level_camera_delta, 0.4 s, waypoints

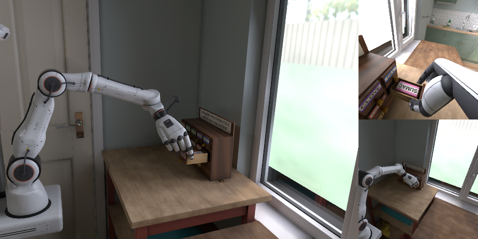R 53 463 1226, 42 89 18, 37 1 -93, 30, tips 21 31 176, 20 100 178, 9 64 89, -14 60 79, -31 60 72. Base. Camera 600, 1 25 97, 100 -3 0

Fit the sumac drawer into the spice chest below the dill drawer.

R503500502500499498485t502529493i504473493m500500500r500500500l501500500
